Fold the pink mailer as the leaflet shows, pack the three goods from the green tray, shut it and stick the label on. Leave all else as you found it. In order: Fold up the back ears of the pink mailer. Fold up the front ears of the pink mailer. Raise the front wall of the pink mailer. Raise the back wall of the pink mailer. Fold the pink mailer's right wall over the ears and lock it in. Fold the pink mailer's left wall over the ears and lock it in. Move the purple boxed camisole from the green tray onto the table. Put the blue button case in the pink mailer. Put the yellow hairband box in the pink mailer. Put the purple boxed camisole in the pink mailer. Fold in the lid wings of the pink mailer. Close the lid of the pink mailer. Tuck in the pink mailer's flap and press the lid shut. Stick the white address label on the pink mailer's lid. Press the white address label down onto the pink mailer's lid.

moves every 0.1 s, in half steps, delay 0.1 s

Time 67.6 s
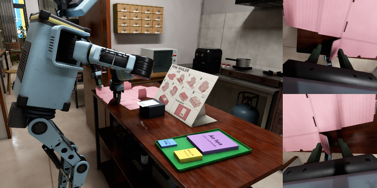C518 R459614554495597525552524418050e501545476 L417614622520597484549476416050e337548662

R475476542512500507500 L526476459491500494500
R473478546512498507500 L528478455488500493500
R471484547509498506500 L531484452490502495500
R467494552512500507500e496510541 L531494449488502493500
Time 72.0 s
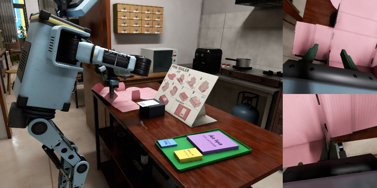C518 R451612557484598491552501415002e498548496 L431599618530594517552499414068e358547662

R515506509473500543500 L500508500
R514506510475500542500 L500510500
R509504506484500527500 L500506500
hold
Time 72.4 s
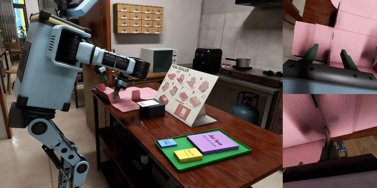C518 R454613559455585474551501414002e496553499 L431601618530594517552499414068e358548661

L500500500
hold
hold
hold
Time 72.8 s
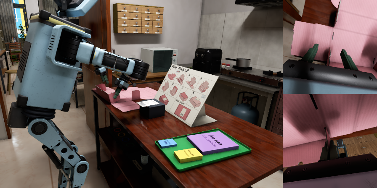C518 R454613559455585473551500414002e496552499 L431601618530594517552499414068e358548661

hold
R500502500
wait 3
L503528505508498490500
L507554507515496479500
L506562506516496473500
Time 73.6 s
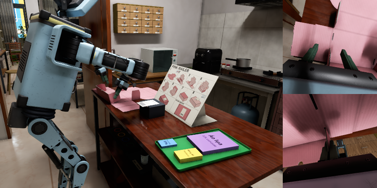C518 R454613559455585473551500414002e496553500 L431605618534592521553500415068e356552660

L506556506515498476500
L506552506509498485500
L506544506e497516492
L505526504
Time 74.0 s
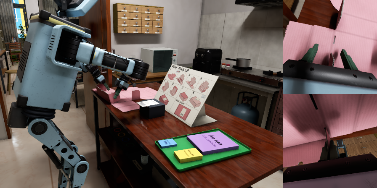C518 R454613559455585473551500414002e496552500 L433617620546584529554499416068e353559658

R499500498501500502532
hold
hold
R501500502
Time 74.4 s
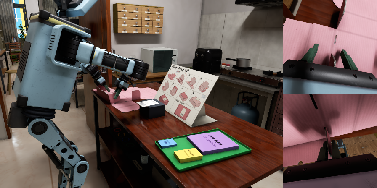C518 R454613559454585473551500414026e496553499 L433618620546584528554498416068e354559658

L499506503
hold
R505496504500500500503 L500508504
R529478519506496491500e507474510 L510510508
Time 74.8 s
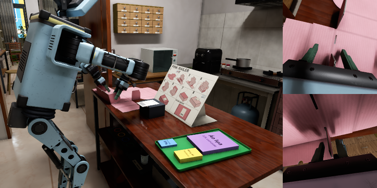C518 R455613559454585473551501414035e496552499 L433618620546584528554498416068e354559658

R556460535511494484505e510456515 L519514514
R572456544509496485500 L519514514
R575466547505498492500 L512514511
R579478549
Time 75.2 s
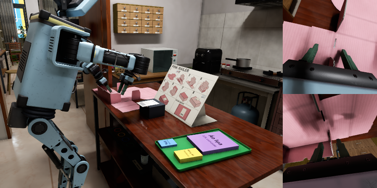C518 R468605567463590477554501416040e497545504 L437620622546584528554498416068e355559658

R579486549500500500504 L500508504
R577498545
R572508544
R562522541 L498506501
